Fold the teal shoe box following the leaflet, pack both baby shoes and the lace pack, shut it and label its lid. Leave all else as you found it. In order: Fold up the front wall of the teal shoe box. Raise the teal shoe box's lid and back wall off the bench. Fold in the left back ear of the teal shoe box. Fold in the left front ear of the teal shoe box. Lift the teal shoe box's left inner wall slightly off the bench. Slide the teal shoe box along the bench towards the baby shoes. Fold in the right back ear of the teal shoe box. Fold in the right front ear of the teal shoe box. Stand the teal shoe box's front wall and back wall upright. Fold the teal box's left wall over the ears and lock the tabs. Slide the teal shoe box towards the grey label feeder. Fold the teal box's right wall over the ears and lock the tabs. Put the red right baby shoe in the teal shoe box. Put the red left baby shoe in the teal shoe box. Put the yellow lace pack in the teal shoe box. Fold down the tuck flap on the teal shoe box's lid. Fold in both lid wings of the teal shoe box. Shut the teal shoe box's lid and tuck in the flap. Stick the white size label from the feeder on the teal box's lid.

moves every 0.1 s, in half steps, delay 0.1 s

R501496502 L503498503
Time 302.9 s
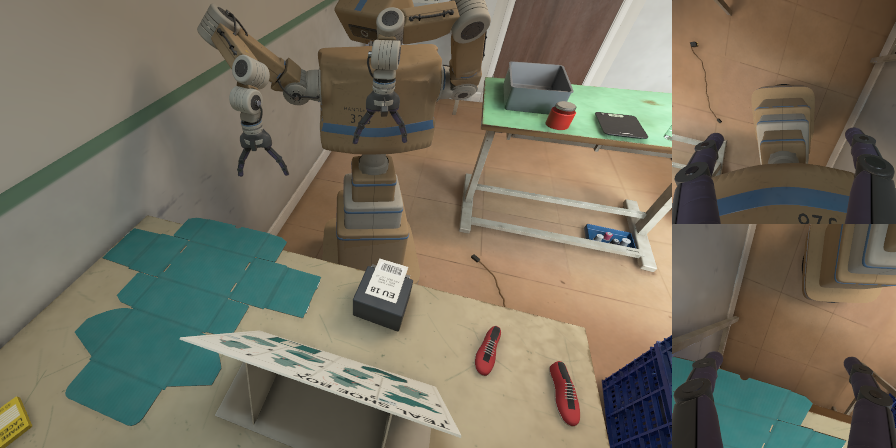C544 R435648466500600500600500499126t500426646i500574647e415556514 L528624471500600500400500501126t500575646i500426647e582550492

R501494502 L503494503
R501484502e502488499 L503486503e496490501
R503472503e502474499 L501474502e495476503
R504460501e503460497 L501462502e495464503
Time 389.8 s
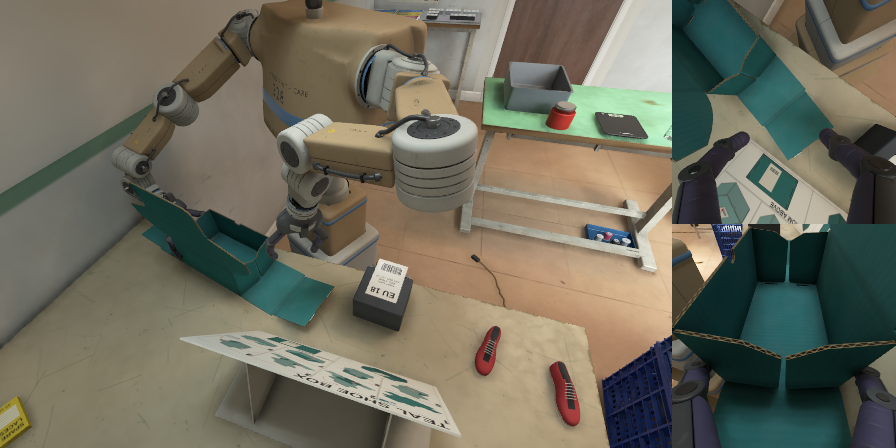C544 R391670417569559458448500414126t500421643i500577644e385593473 L472637372478597511591516539075t500546646i500455647e526551334

L556568464515430492500
L554582464510444493500
L552594463507462496500
L550602463505470497500e545542511
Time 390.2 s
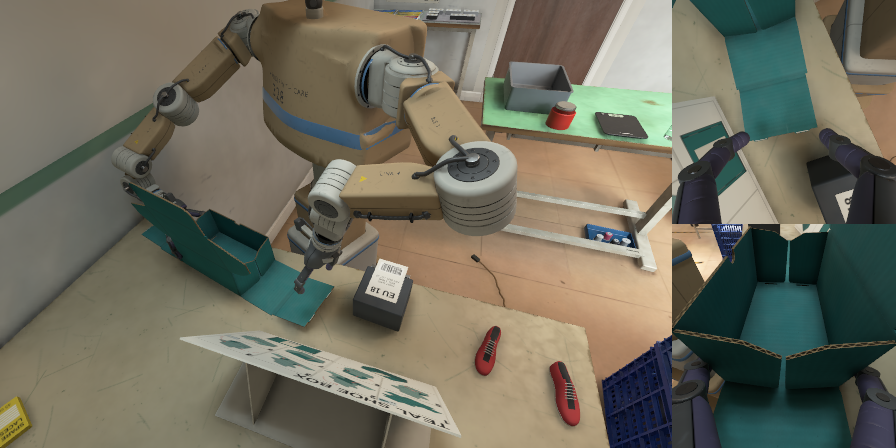C544 R391670417569559458448500414126t500421643i500577644e385593473 L483653364479597512565505576075t500546646i500455647e541561334

L538576471502482499500e529528508
L516532488500492500500
hold
hold
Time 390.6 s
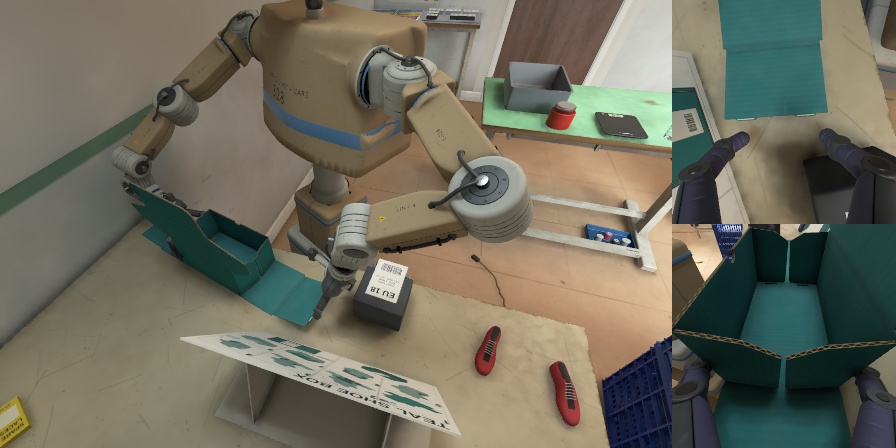C544 R391670417569559458448500414126t500421643i500577644e385593473 L489666359478597511556503583075t500546646i500455647e548568335

hold
hold
hold
L499496504
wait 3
Rt500522507i500465508 L494518498505498504500t500502500i500497499
Rt500519506i500470508 L491538495508496509500
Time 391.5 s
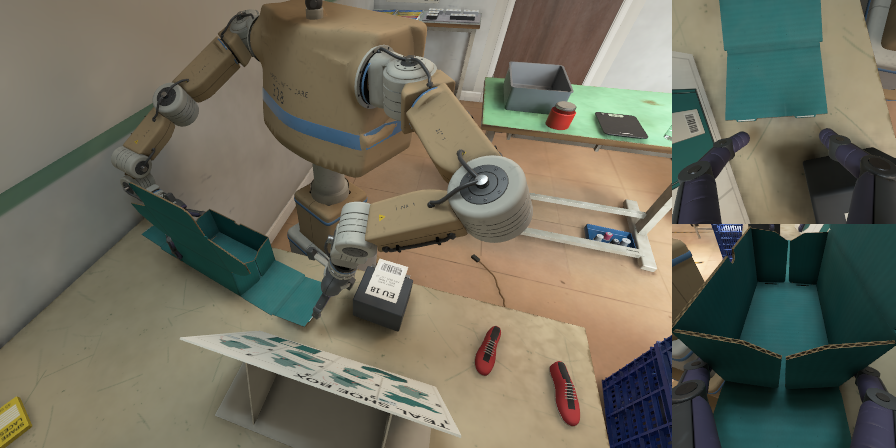C544 R391670417569559458448500414126t500421643i500577644e385593473 L489665359478597511556503583075t500546646i500455647e548568335

Rt500516506i500475508 L494548498509494511500t500502500
Rt500514505i500477507 L494546505510492515500i500499500
Rt500513505i500479507 L470530523519488535500
Rt500512505i500481507 L445514538524482553500
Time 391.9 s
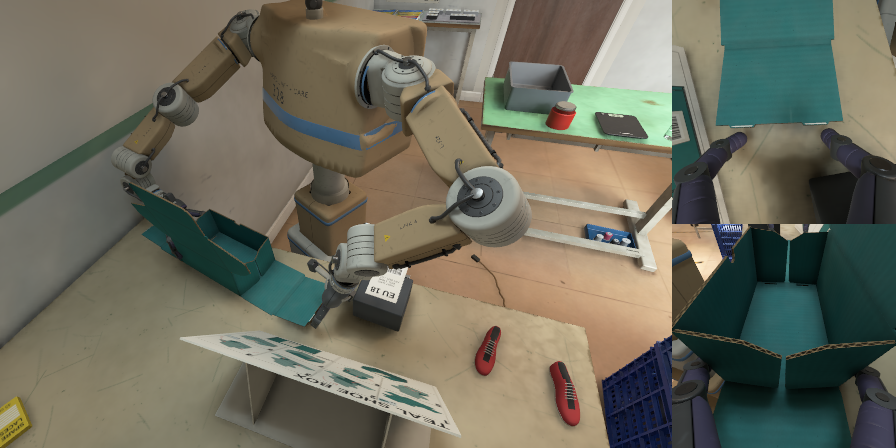C544 R391670417569559458448500414126t500420643i500577644e385593473 L487674359471594517552501585079t500548646i500452646e549573337

Rt500511504i500482506 L432504547523482559500
Ri500482506 L430500548515484556500
Rt500510504i500482506 L437490544495486555500
Ri500483506 L448480543474484555500e500566527
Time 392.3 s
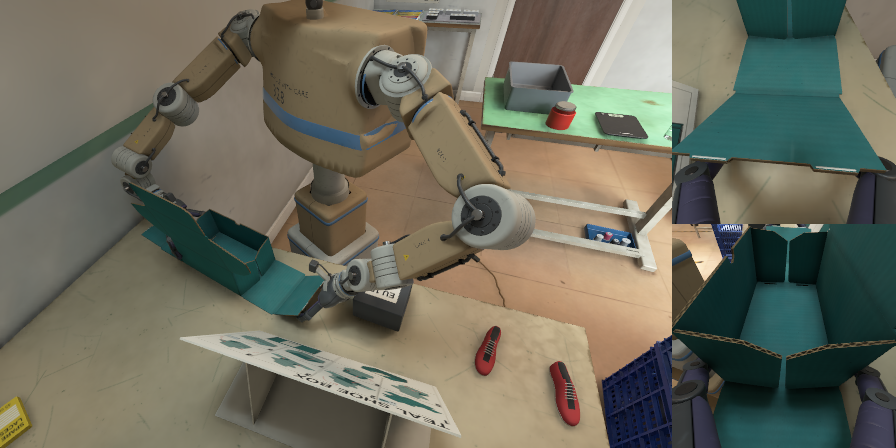C544 R391670417569559458449500414126t500420643i500578644e385593473 L474677367438575524542505591080t500548646i500452646e554582340

L459468540455482556500
L465458536446490555500t500501500
L464446529440516555500
L460434524439548551500
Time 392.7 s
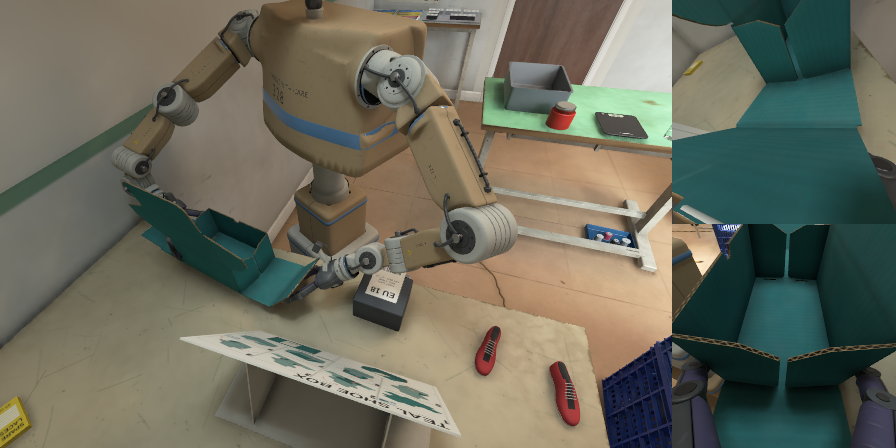C544 R391670417569559458449500414126t500419642i500579644e385593473 L465671374413550502526541588081t500548646i500451646e554596347

L449432525437574538500e465470469
L444440527436588521500i500503500e449436448
L444454527427590508500t500499500i500503500e440426447
L446466528423582500500e440432457
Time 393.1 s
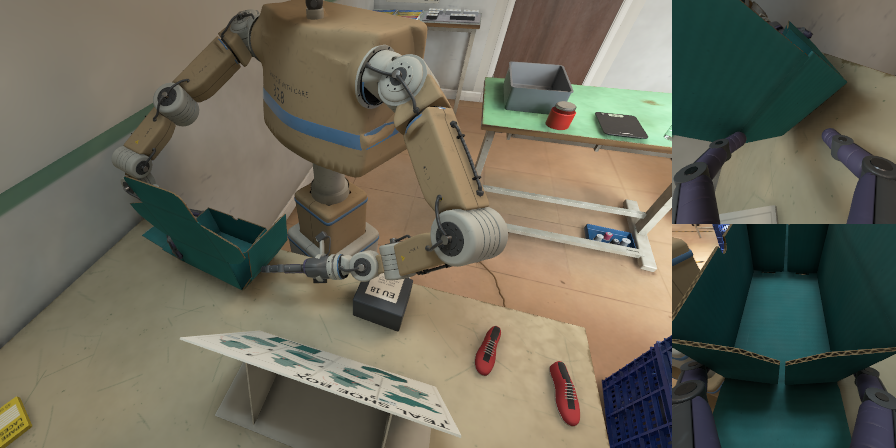C544 R391670417570559459449500414126t500419642i500577644e385593473 L455659379408530526539579546081t500549646i500452646e549593343

Ri500485505 L444472534420566487500e423432463
L443476538420550473500i500499501e394428469
L445482540435532460500e364424481
L446490536453514453500i500498501
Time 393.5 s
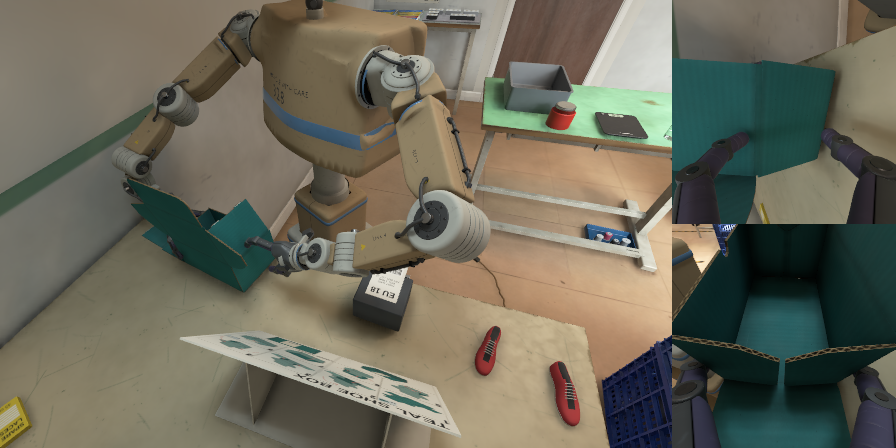C544 R392670417570559459449500414126t500418642i500577645e385593473 L445654385429556543552583478078t500548646i500454646e534579336

L449500531467502455500
L459512526475498464500
L474526517486498477500
L487536509493498488500
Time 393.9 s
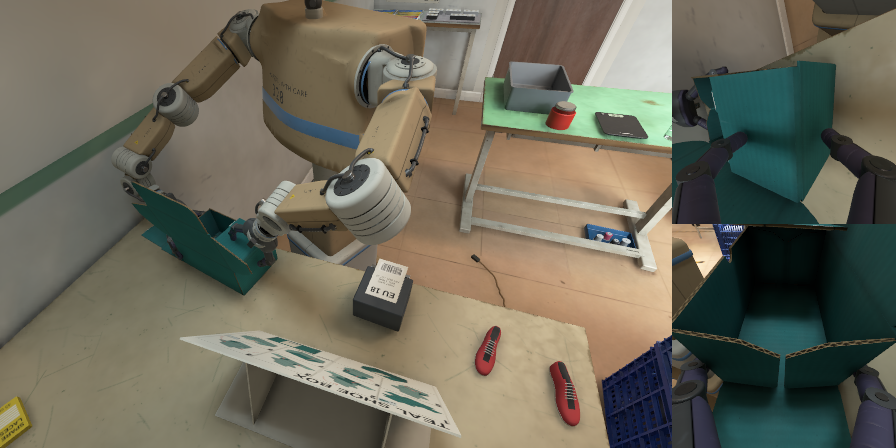C544 R391670417570559459449500414126t500419642i500577644e385593473 L435655391451582529570557456079t500548646i500452647e506568339

L494540507496500493500
Rt500512505i500486505 L493536508
L493522508497500497500i500501500
hold
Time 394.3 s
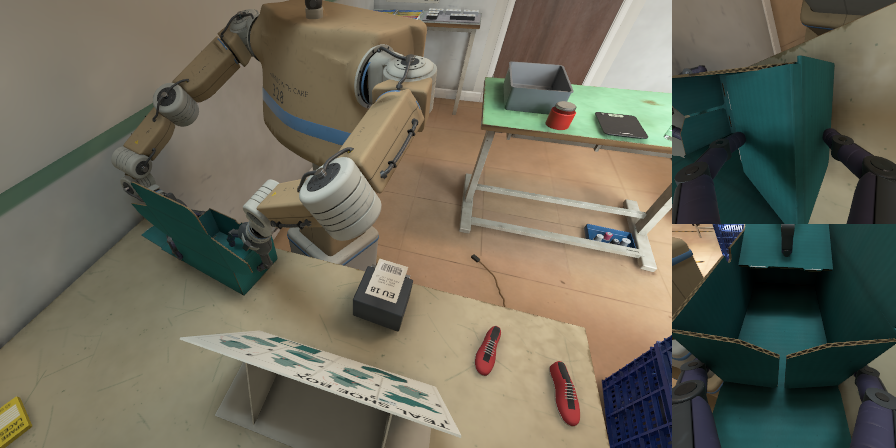C544 R391670417570559459449500414126t500419642i500577644e385593473 L433663392456586526573551454082t500550646i500451647e498572342

Lt500495501i500504500
L499500504t500491500i500509500
hold
Li500508500
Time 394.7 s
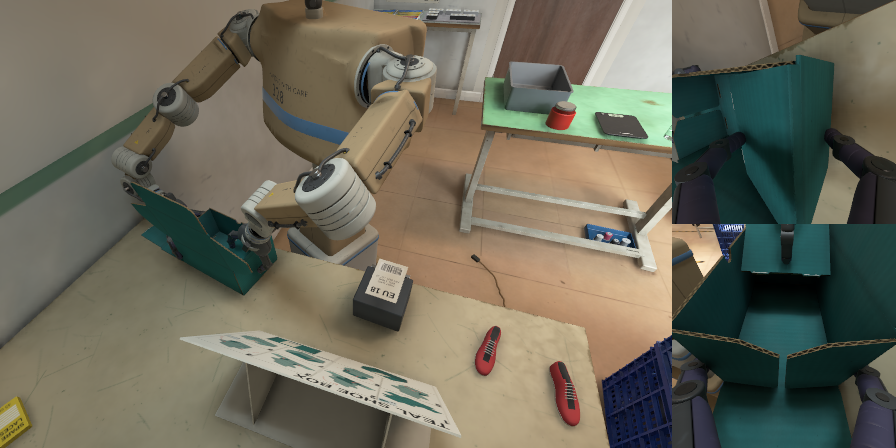C544 R391670417570559459449500414126t500419642i500578644e385593473 L433664392457587525574549454082t500550646i500451647e497572343

L499500504500500500500
L501502504497500495500i500505500e483492508
L501504504494500492500
L501506502495500490500i500505500
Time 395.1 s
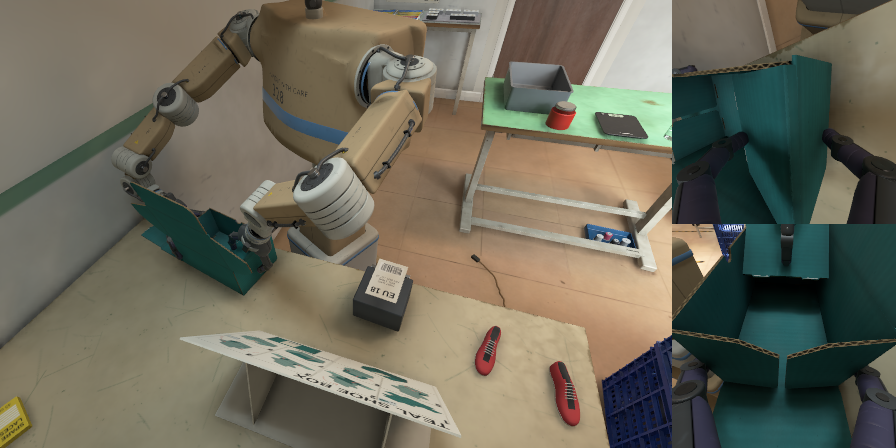C544 R391670417570559459449500414126t500419642i500578644e385593473 L433665392459588524575547453077t500548645i500454647e496572344

L503506503495498490500
L504506501493498490500
L506508500491500487500t500492499i500508500
L507508498493500488500
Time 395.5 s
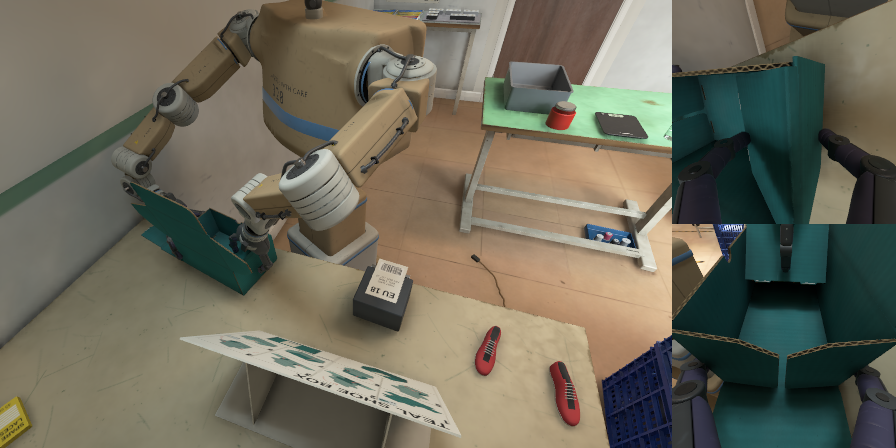C544 R391670417570559459449500414126t500419642i500578644e385593473 L434666392466592519578539451070t500544646i500457647e491570347

L507506498493500490500i500508499
L507504498495500490500t500498499
L507504498494500492500t500499499
L506502500495500494500
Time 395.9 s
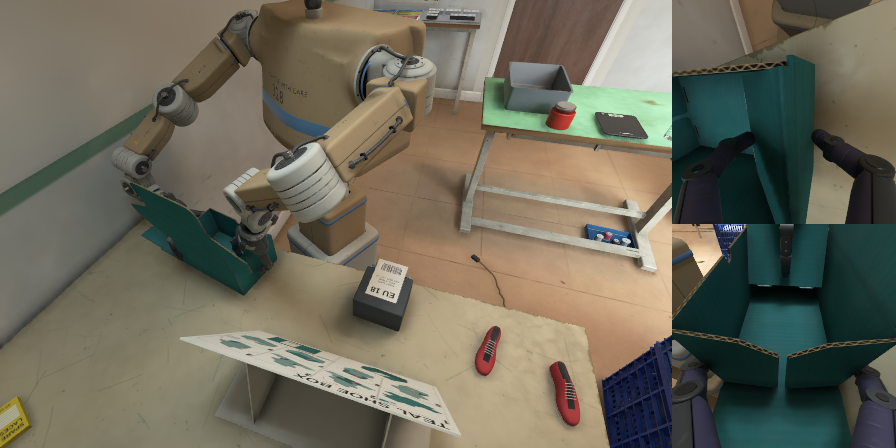C544 R391670417570559459449500414126t500418642i500578644e385593473 L435668391473595515581531450059t500537644i500462646e486569350

L504500499t500499499i500503500
Lt500499499
Lt500499499i500503500
Lt500500499
R503496503 Lt500500499
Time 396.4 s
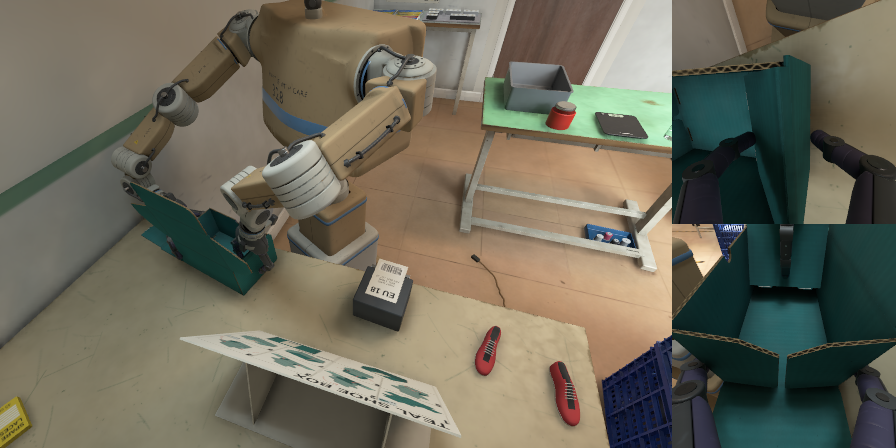C544 R391670417570559459449500414126t500419642i500578644e385593473 L436668391475596513581528449057t500536642i500462646e485569351

Li500503499
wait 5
R507498504 L499496502503500505500
R509498505 L497496503504500507500
L497496503505500506500
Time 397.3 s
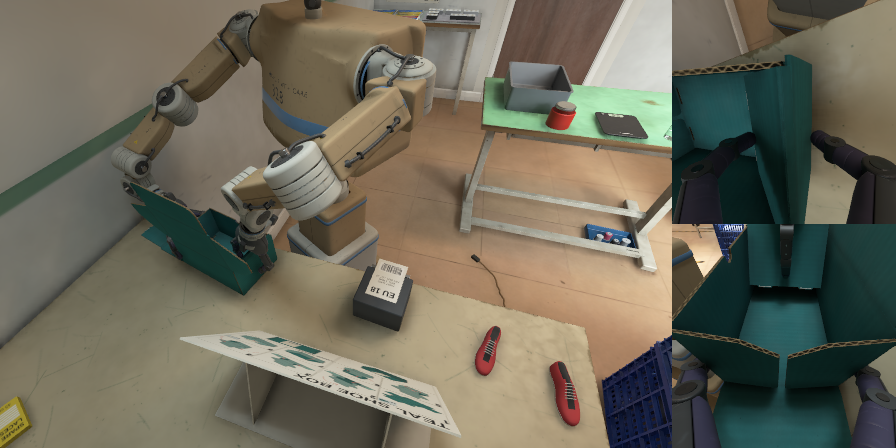C544 R391670417570559459449500414126t500419642i500578644e385593473 L435668391474595514581530449056t500536642i500463645e485569350

R507498504
Lt500498499i500504499
Lt500496499i500505499
Lt500495499i500506499
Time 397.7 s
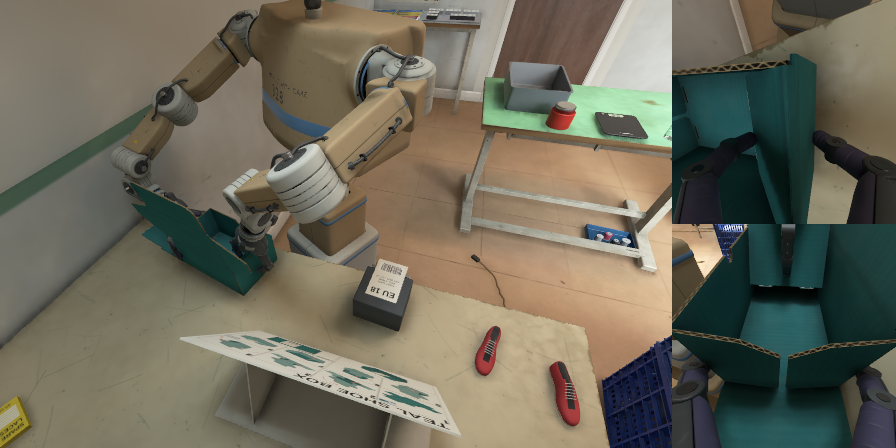C544 R392670417570559459449500414126t500419643i500579644e384593473 L435668391472595515580532450056t500537642i500464645e487570349

Lt500495499i500507499
Lt500494499i500507499
Lt500493498i500508498
Lt500492498
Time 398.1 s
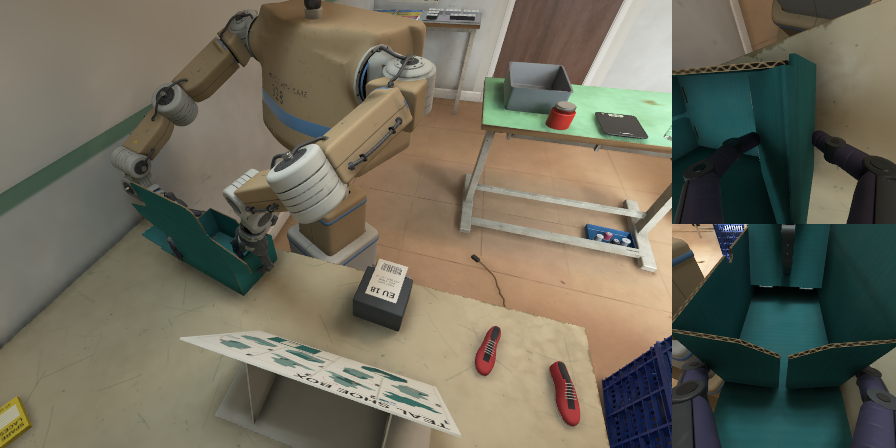C544 R392670417570559459449500414126t500420643i500579643e384593473 L435668391472595515581532450052t500536642i500468644e487570349

L502498501t500491498i500507499
L504498501498500499500t500491498i500507499
L504498501t500492498i500506499
L502498501499500498500
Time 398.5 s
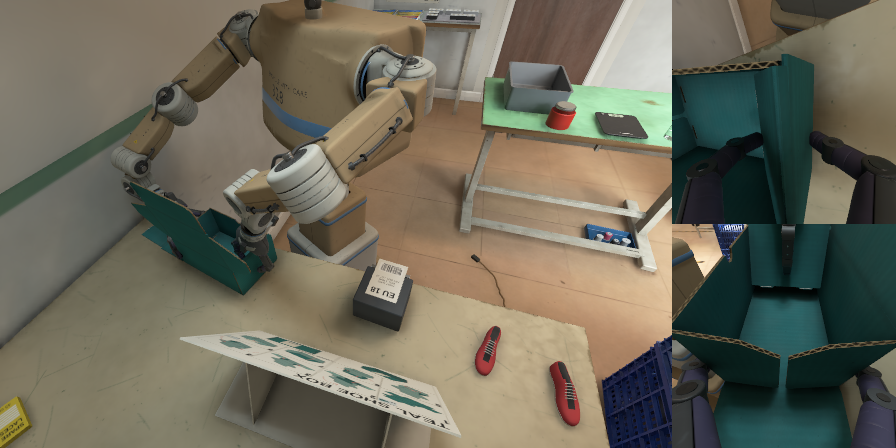C544 R392670417570559459449500414126t500419642i500579644e384593473 L435668391473595515581531450044t500532641i500472644e487570349

L502498501
L501496502500500500500
hold
hold
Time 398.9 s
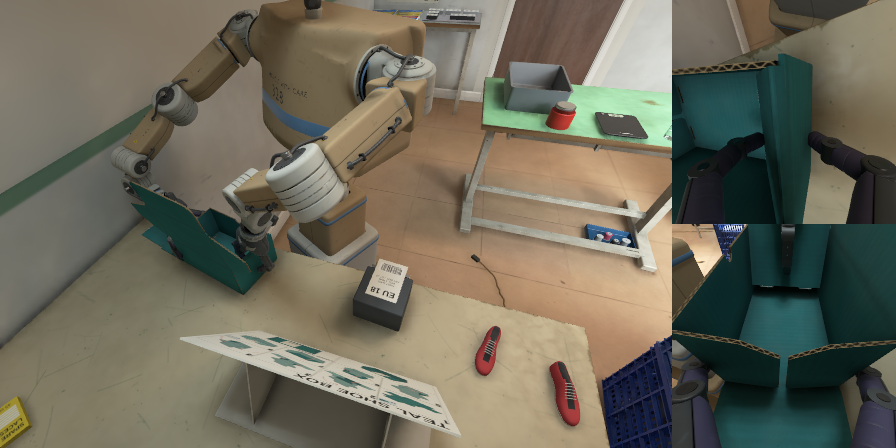C544 R392670417570559459449500414126t500419642i500579643e384593473 L435669391474595515581530450042t500531640i500473643e486570350

L505506497496500493500
L510514495494500486500
L509514496494500486500t500496499
L507510498495500488500t500499499
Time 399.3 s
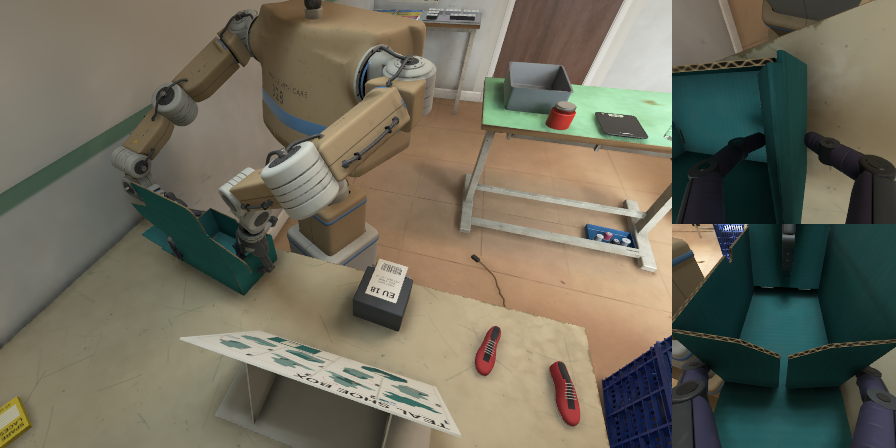C544 R392670417570559459449500414126t500420643i500579643e384593473 L436670390479597512583524449037t500528639i500474643e484570351

L507508498i500503499
L507506498498502493500t500501500i500504499
L507506498498502493500
L507506498498500493500i500504499
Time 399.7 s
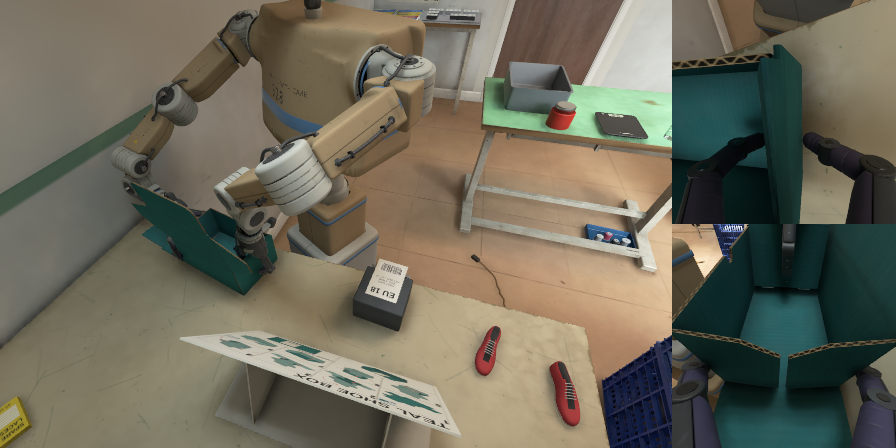C544 R392670417570559459449500414126t500419643i500579644e384593473 L437672390485598511583519448037t500528639i500474643e482570354

L509506498500500494500
L507504498499500496500
hold
Lt500500499
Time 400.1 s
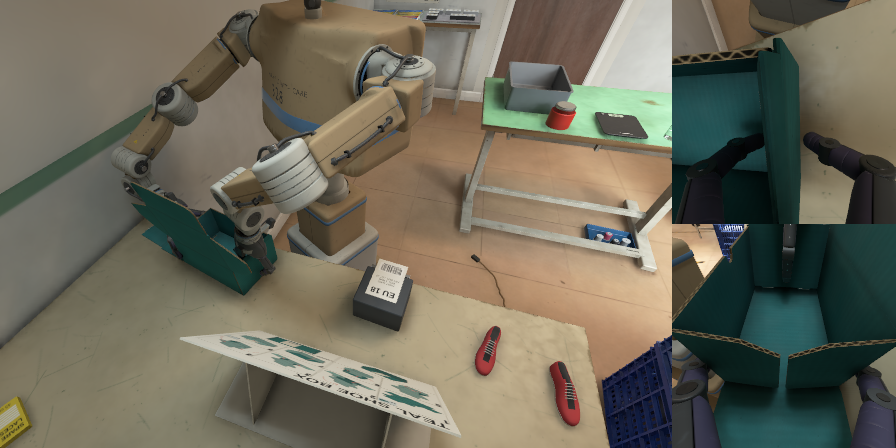C544 R392670417570559459449500414126t500419643i500579644e384593473 L437673390488599510584516448038t500528639i500473642e480570355

R506496502 L502498501500500500500
hold
hold
L504498499i500504499
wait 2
L507502498
R505498504 L511506497499500498500
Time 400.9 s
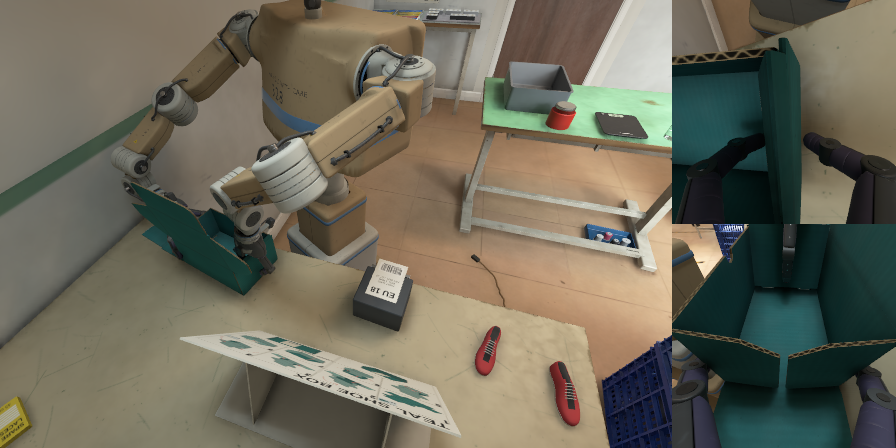C544 R392670417570559459449500414126t500419643i500579644e384593473 L437673390488599510584516448037t500528638i500474642e480570356

L512508495497500495500
L509506496498500493500
L507506498498502493500
L507506498496502491500i500505499
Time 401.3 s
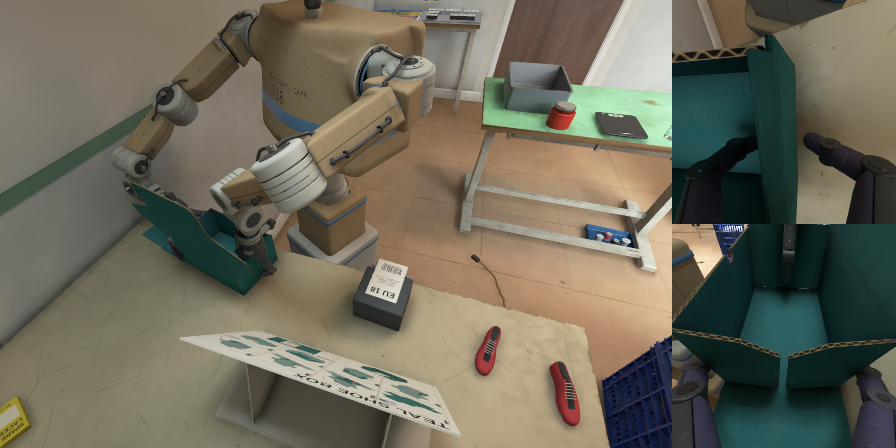C544 R392670417570559459449500414126t500420643i500579643e384593473 L438674389490599509584513448038t500528638i500473642e479571356

L507508498496500491500
L507508498496500491500
L507508496496500491500
L507506496496500491500
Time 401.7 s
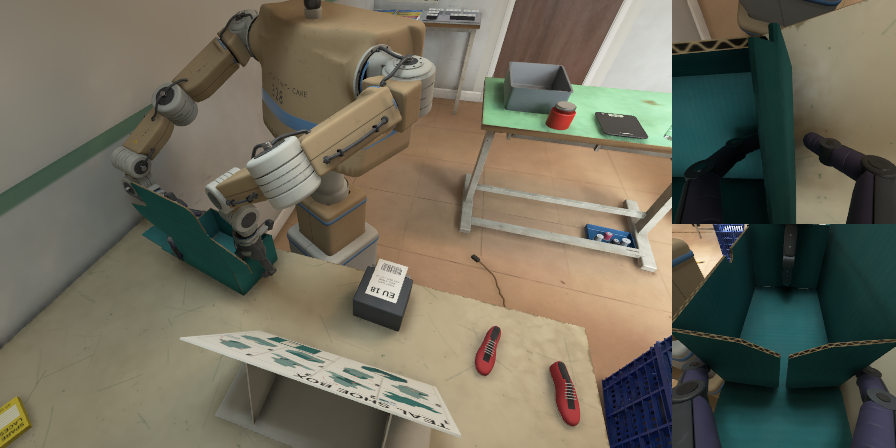C544 R392670417570559459449500414126t500420643i500579643e384593473 L439675389496600508585508447039t500528638i500472642e477572359

Rt500510504i500483506 L507506496495500490500
L507506498495500490500
L507506498
hold
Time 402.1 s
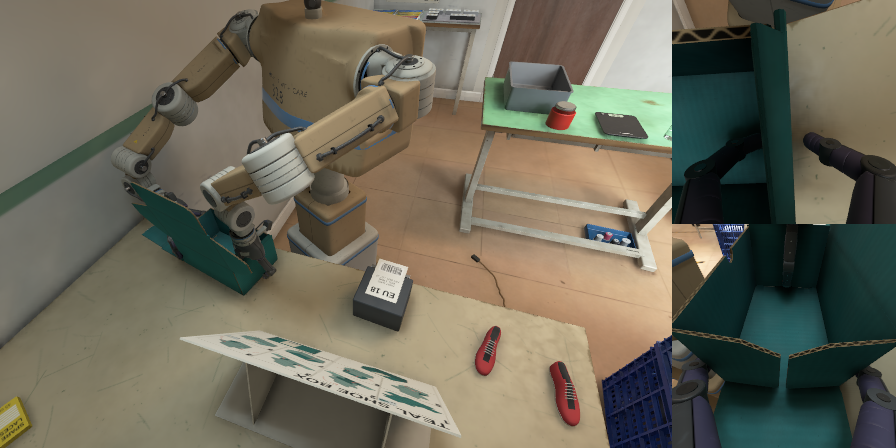C544 R392670417570559459449500414126t500420643i500579643e384593473 L439676389502600505585501447038t500528638i500473641e474572363

L507506498
hold
L506506500499500498500
hold
hold
